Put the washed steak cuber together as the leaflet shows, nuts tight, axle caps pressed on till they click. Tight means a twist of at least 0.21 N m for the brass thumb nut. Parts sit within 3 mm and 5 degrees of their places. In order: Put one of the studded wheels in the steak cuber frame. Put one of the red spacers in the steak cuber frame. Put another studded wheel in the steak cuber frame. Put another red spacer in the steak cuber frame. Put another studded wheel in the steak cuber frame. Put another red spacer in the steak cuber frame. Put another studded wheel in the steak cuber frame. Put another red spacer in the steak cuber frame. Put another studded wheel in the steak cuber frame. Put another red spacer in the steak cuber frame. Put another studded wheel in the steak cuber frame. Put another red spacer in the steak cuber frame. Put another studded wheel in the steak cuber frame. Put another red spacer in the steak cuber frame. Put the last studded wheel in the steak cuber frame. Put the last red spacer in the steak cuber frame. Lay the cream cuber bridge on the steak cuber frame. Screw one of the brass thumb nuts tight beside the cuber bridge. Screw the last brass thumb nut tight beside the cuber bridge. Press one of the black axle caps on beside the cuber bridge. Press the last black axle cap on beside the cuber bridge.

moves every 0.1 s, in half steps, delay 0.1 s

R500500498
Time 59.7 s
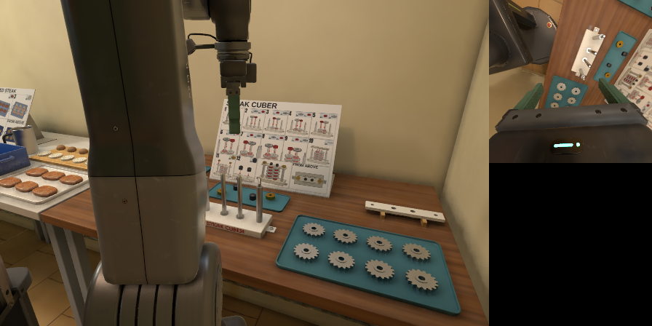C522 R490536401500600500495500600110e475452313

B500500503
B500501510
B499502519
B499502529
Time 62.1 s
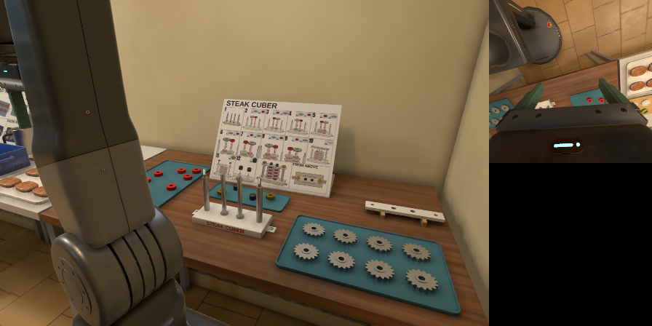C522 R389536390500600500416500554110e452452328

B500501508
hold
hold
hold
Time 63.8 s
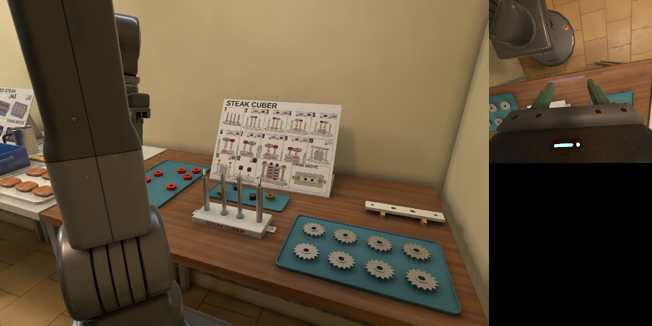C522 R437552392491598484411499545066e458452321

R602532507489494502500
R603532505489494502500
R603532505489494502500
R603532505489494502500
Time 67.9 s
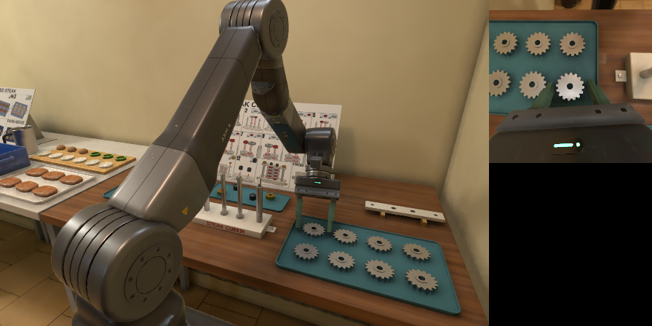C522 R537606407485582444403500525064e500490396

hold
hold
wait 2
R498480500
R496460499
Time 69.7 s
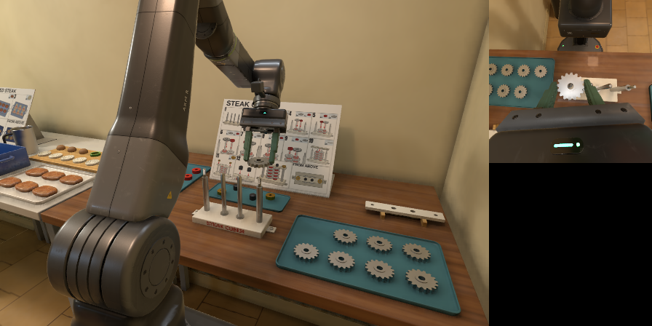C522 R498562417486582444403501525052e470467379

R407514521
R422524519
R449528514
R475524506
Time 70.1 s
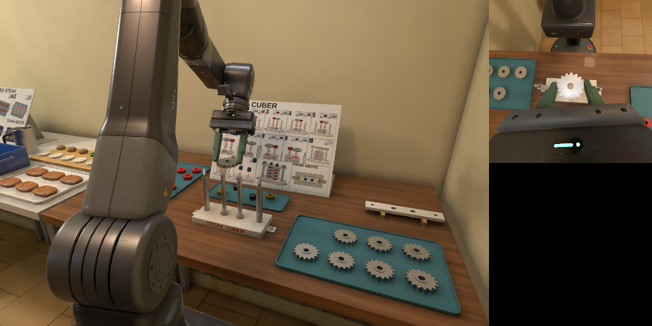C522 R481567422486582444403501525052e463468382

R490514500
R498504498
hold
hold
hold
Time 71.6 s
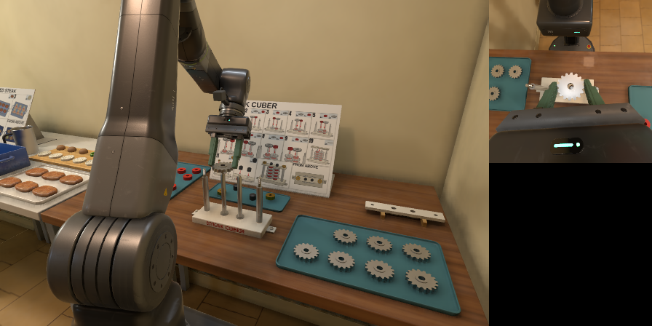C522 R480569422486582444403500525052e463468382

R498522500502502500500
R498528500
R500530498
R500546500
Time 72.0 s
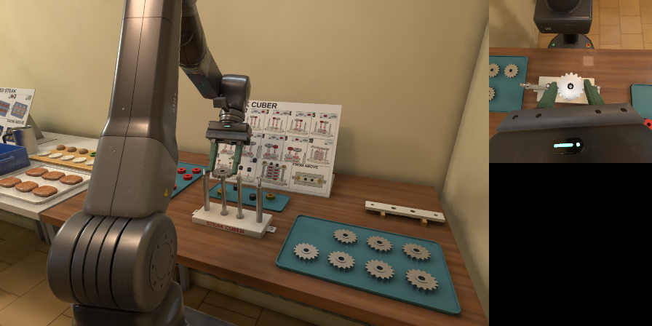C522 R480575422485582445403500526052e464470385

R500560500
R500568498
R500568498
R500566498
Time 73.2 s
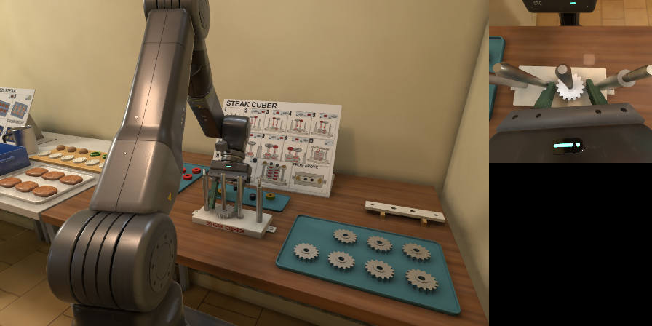C522 R480601422485582444403500526058e465482399

hold
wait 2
R503484509
R505466521
R504444537
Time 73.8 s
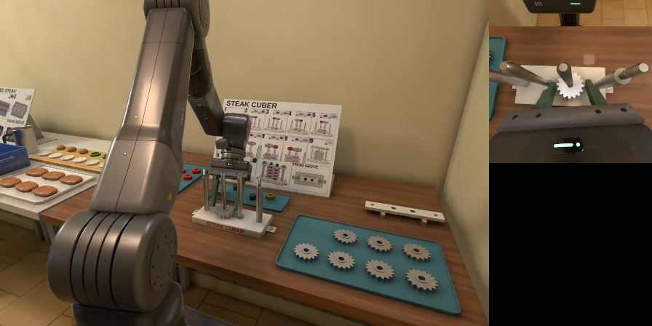C522 R480597425485582445403500526058e465481399

R496432548
R461446548
R424470544
R404486541
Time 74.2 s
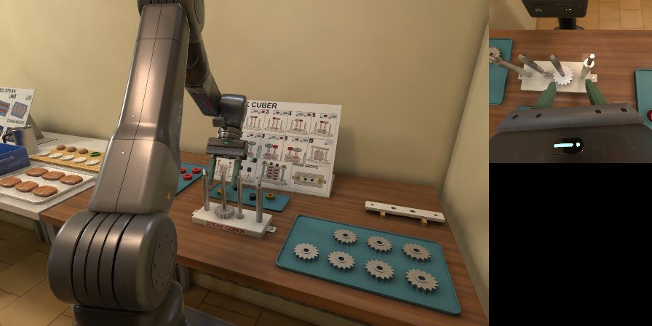C522 R472586435485582445403500526058e460480398

R402494538500500500488
R401500536502502500500
R401506536502504500500
R403510534500506502500
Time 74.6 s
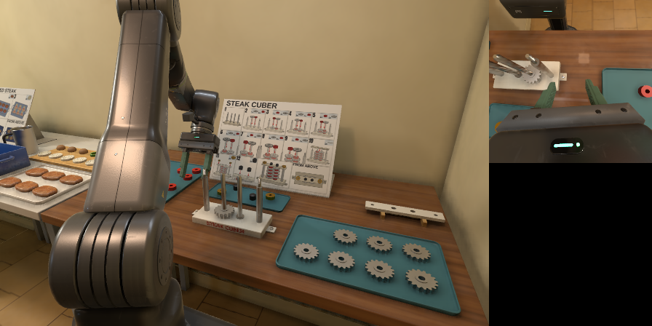C522 R451586444485582445404500527046e450483401

R403514534500508502500
R403514536500508500500
R403516534502506500500
R403516534502506502500
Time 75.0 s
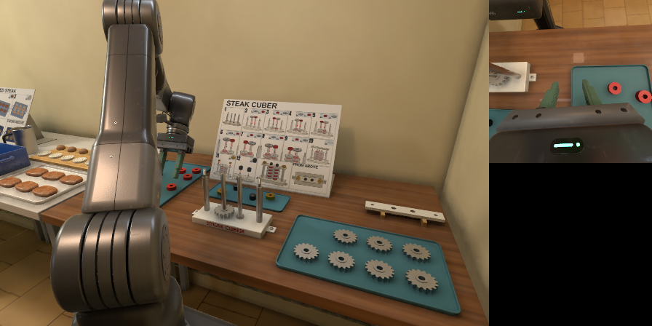C522 R429590452483582446405501532046e439490406

R405518535502508502500
R418528531500508502500
R431536525500506500500
R455534517502504500500
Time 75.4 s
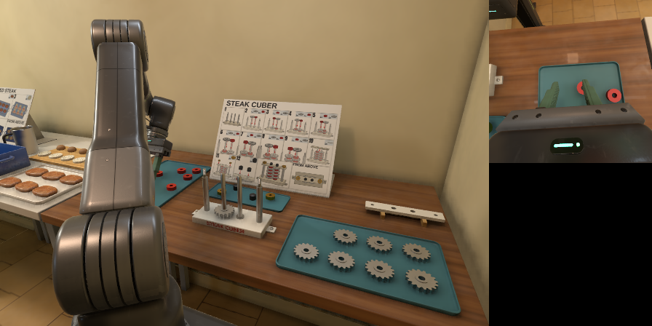C522 R411596459480582446407501536046e430499411

R476526508502504502500
hold
hold
R500498498
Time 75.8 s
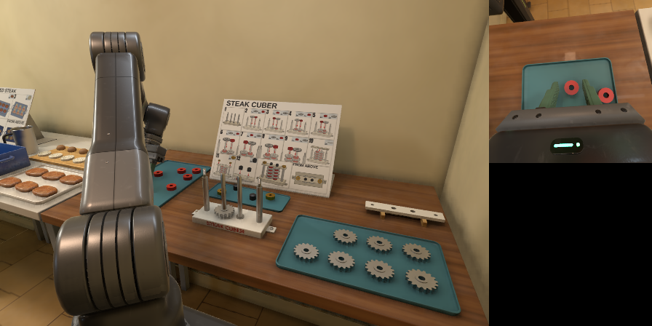C522 R408599461478582447407500538046e429502412

hold
R500502498
R498510498
R499522496500500498500
R498526498
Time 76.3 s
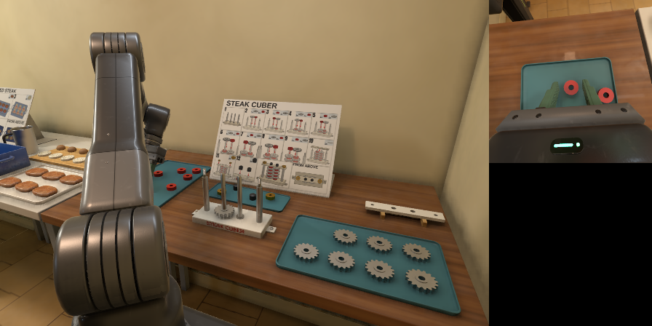C522 R407601461478582447407500538046e428503413

R500522498
R500512498
hold
hold
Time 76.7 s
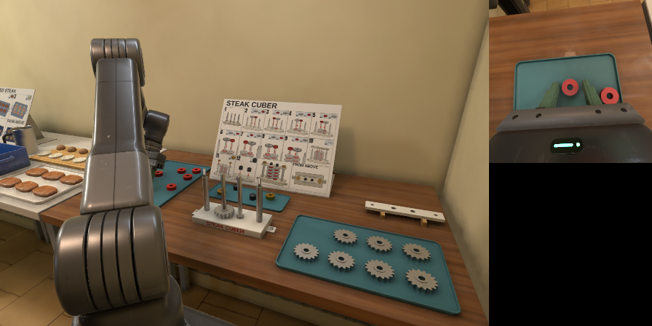C522 R407605461479582447407500538046e428505414

R502498498500500500474
hold
hold
hold
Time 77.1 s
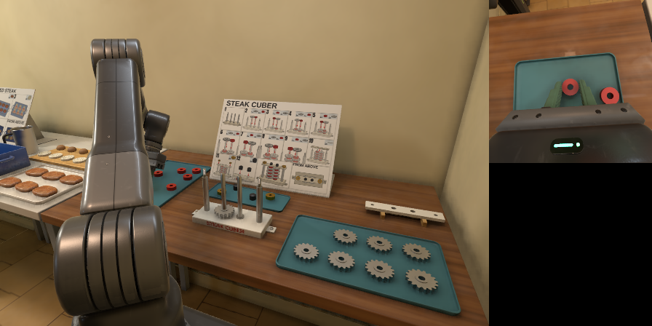C522 R407605461479582447407500538031e428505414

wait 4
R501478496
R505458495
R522436488
R542426477
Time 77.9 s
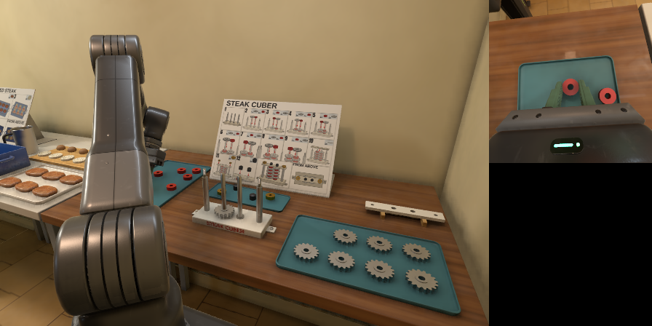C522 R408600460479582447407500538031e430500411

R565430464
R580444457
R587452456
R587456454
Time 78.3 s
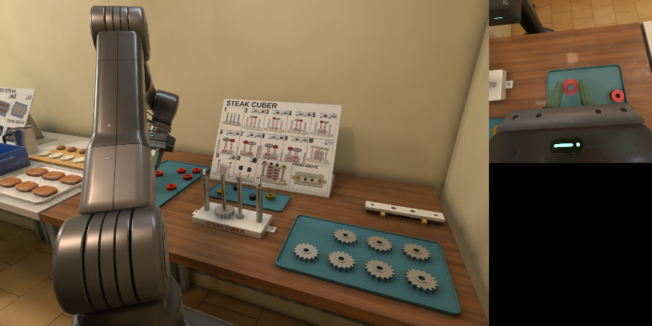C522 R422586453478582447407500538031e439487403

R587456454
R587454454
R587454454
R587454454
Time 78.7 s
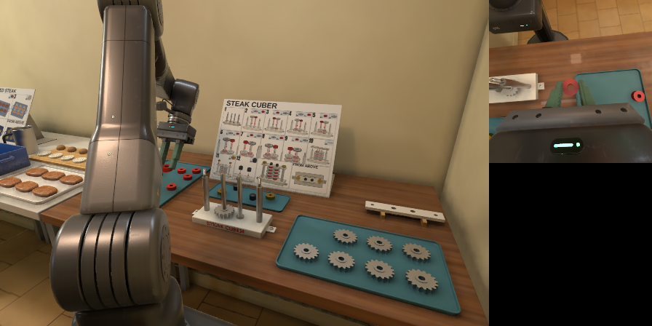C522 R441576443478582447407500538031e449477394

R589456454
R589460454
R591468452
R593474451
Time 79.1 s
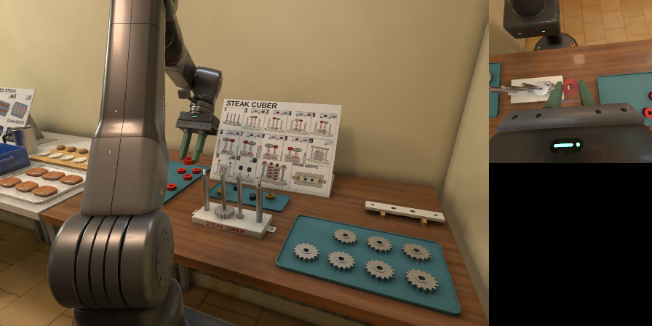C522 R460567433478582447407500538031e458470385

R593482451
R591492450
R587504454
R578512460
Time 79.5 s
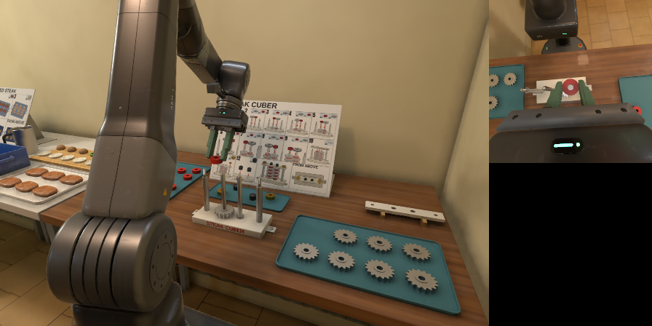C522 R480565423478582447407500538031e466467380

R553518472500498500500
R529518485
R510510491
hold
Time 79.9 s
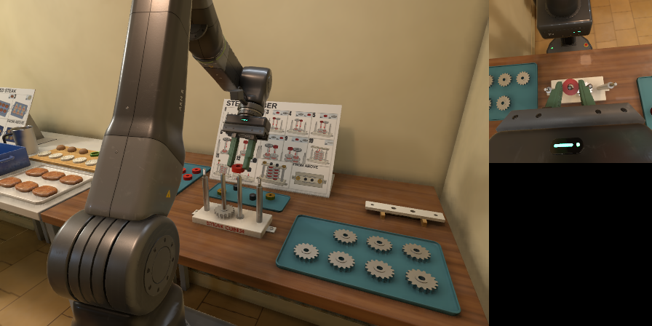C522 R490568418478582447407500537031e469468380

hold
R500500500
hold
hold
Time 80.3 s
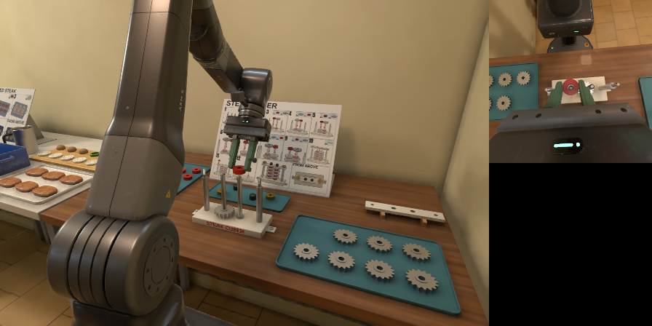C522 R491569418479582447407500537031e469468380

R500508498
R500518498
R500526498
R498530498
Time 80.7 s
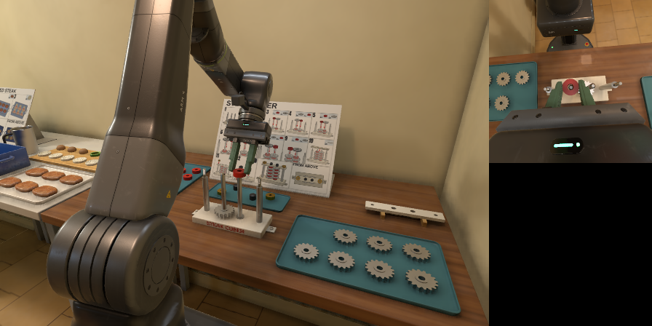C522 R491572418479582447407500537031e470469382

R498542498
R500556498
R500564498
R500564498
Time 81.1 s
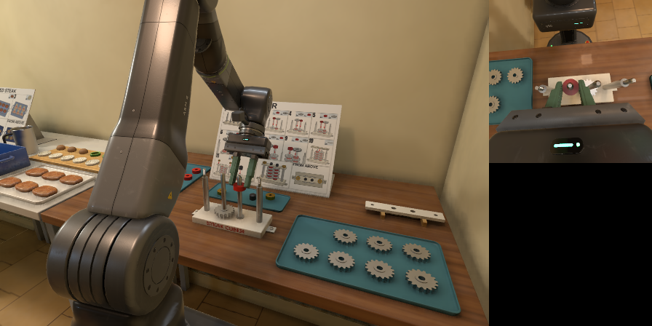C522 R491584418479582447407500537031e471473388

R500564498
R500560498
R500546498
R498530498500500500510
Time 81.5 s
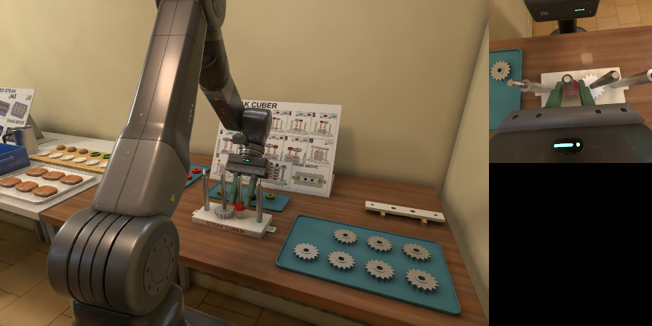C522 R491596418479582447407500537031e473479395

R498514498500500500508
hold
R500498498
hold
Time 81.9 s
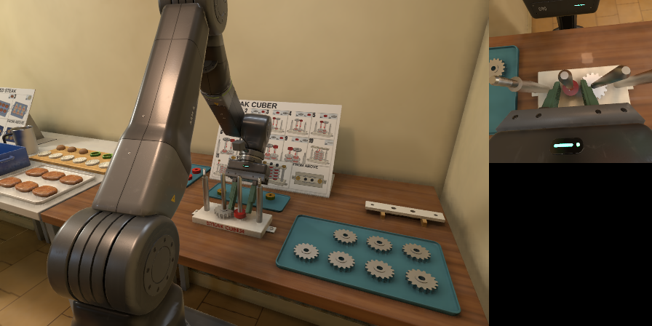C522 R491598417479582447407500537039e473480396

hold
R505482509
R509464520
R521442532
R539430533
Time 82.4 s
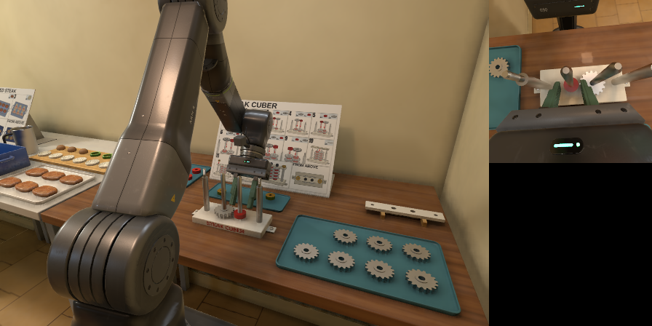C522 R492593421479582447407500537039e474479394

R566446507
R589474476
R597490455500502500500
R591498442500502500527
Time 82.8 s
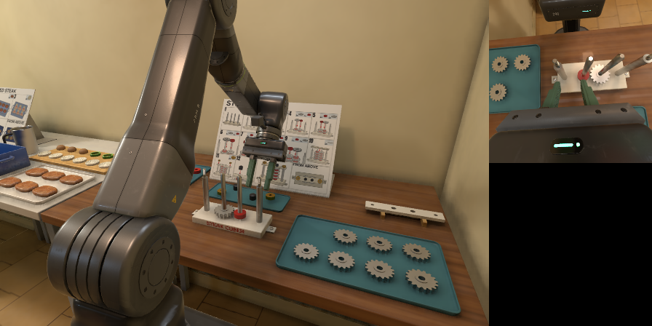C522 R508584421478582447407500537039e482478391

R575510427500504500500
R559522417500506498500
R544532408500508498500
R532536406498510500500
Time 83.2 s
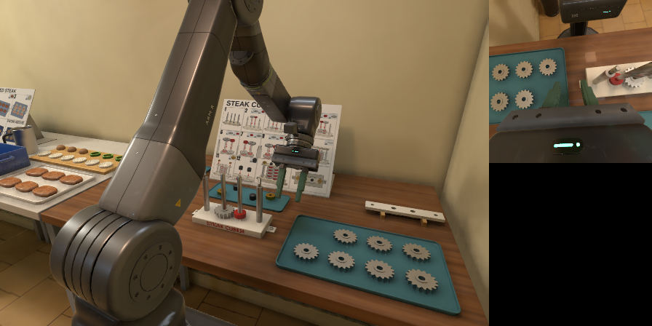C522 R523587405476582448409500541055e491476384

R524544415498510500500
R518548428500508498500
R510542451500506498500
R504528474
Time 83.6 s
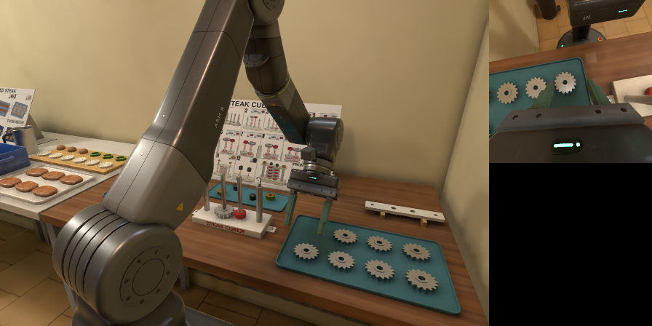C522 R528597387473582450412500548066e498478381

R502514490
hold
hold
hold
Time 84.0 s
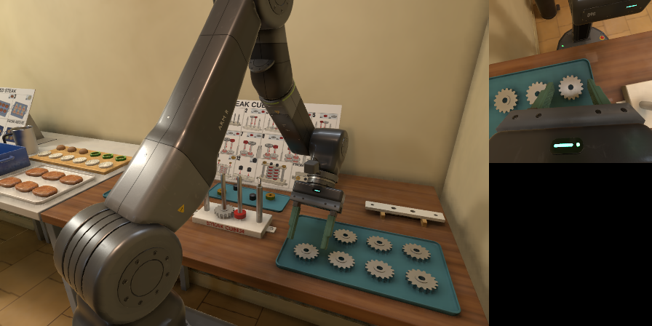C522 R529600385473582450412500548066e499478382

hold
hold
R498498500
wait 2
R498512500
R498524498
R498526498
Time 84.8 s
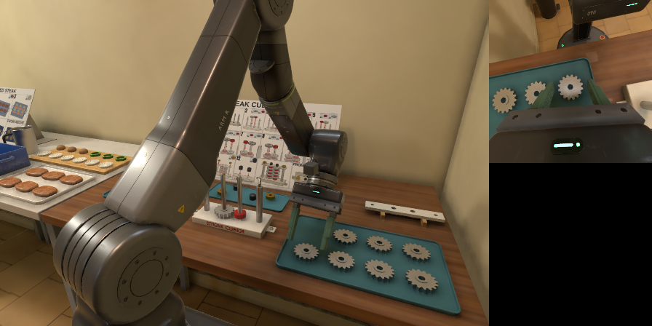C522 R529603385473582450412500548066e500480383

R498522498
hold
R500504500
R500498500500502500477
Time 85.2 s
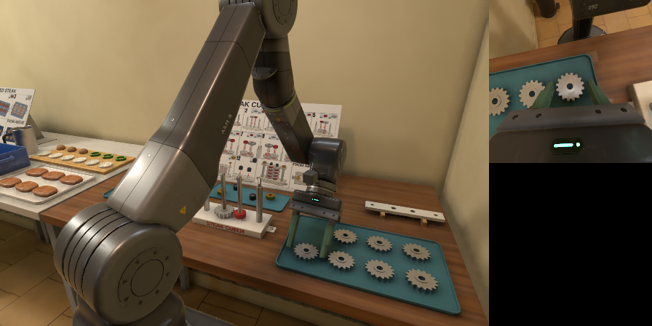C522 R529606385473582450412500548066e501482385

hold
hold
hold
R498500498
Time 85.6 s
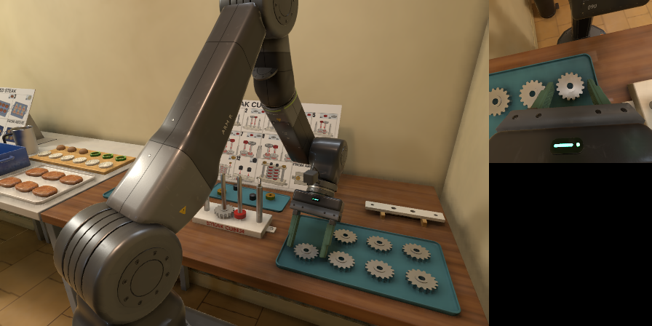C522 R529606386472582450413500549054e502482385

hold
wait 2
R498482500
R496462501
R487434508
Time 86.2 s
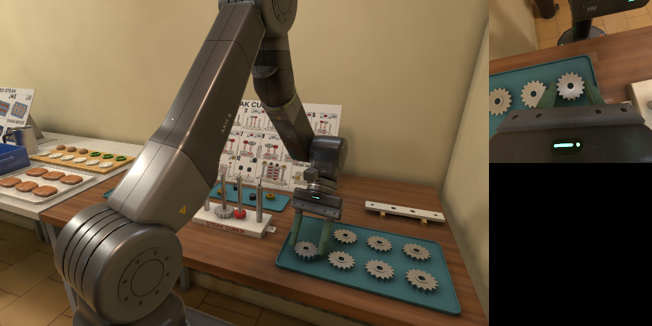C522 R529602386472582450413500549053e500480383

R475416518
R460414532
R448422542
R441426547
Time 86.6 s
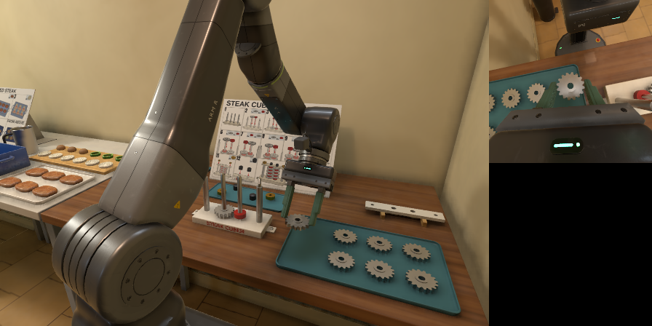C522 R521584392473582450413501549053e489471377

R442426545
R442426545
R441430549
R434450554
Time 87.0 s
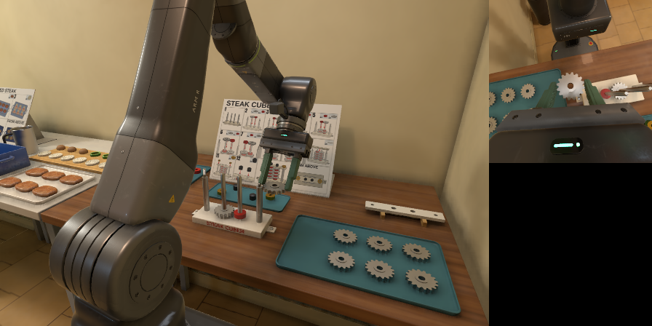C522 R508568403473582450413501549053e479466373

R427472559
R429492559
R437508550
R456518533
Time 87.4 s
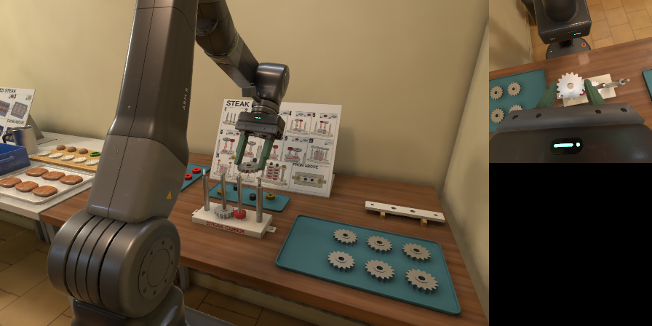C522 R493566416472582449413501549053e472467378

R477520518
R491512507502500500500
hold
hold
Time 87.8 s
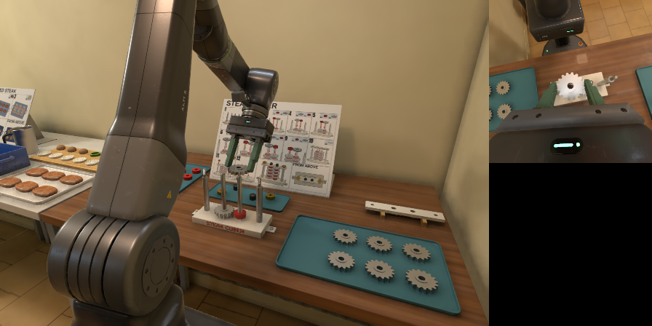C522 R490569418472582450413500549053e471468380

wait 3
R501500496
hold
hold
R500498498
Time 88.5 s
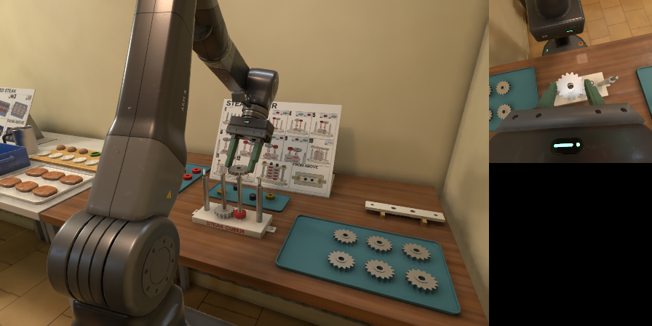C522 R491569418472582450413500548053e471468380

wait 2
R500510498
R500522498
R500534500
R500542500
